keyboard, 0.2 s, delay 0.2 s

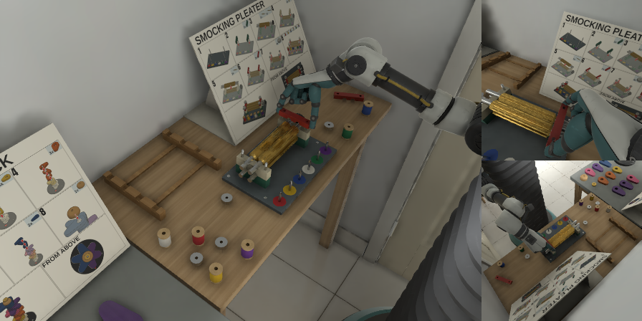R 164 695 852, -24 91 -33, -80 1 60, 60, tips 15 -4 125, 15 95 126, 6 45 62, -10 42 56, -22 42 51. Base. Camera 789, 2 71 70, 100 -3 0

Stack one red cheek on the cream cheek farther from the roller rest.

> d1 f4 s1 x15
